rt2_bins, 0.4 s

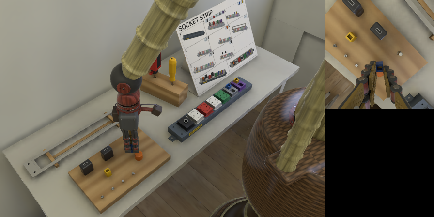R 311 468 91, 0 2 -100, 90 -43 -1, 15. Base. Camera -268 649 879, 62 -31 -72, -44 -90 0

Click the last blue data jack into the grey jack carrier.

0 134 54 134 127 127 96 239 128 128 128
